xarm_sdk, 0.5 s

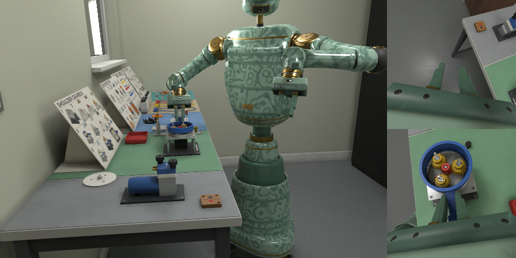R 475 -156 930, 41 41 -82, 72 -70 1, 17. L 479 347 1037, 56 14 -82, 23 -97 0, 30. Base. Camera 1397 765 1268, -71 -65 -28, -67 74 -3
right.set_servo_cartesian([475.4, -156.3, 930.2, 179.3, -35.0, 46.1])
right.set_gripper_position(132)
left.set_servo_cartesian([478.8, 346.6, 1036.8, -179.8, -34.9, 13.5])
left.set_gripper_position(229)
base.move(0.0, 0.0, 0.0)

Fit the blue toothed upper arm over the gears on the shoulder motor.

right.set_servo_cartesian([475.2, -156.0, 921.9, 179.4, -35.2, 46.0])
right.set_gripper_position(0)
left.set_servo_cartesian([478.8, 346.5, 1036.8, -179.8, -34.9, 13.5])
